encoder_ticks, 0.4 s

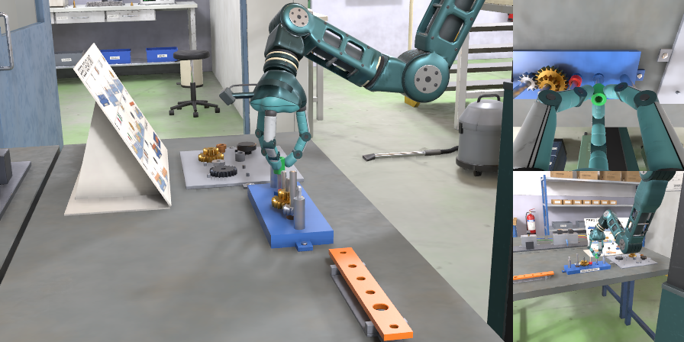R joints 18 18 102 35 -97 130, 496 -68 89, 0 0 -100, -72 -69 0, 15, tips 0 -16 152, 14 8 152, -13 7 152. Torso joints 779. Camera 1050 1047 429, -40 -87 -28, -91 42 -2
2250,2252,3209,2442,948,3528,15,0,-16,152,14,8,152,-13,7,152,779

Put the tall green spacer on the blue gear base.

2250,2230,3157,2439,1009,3485,0,0,-4,146,-1,-3,143,1,-1,144,779
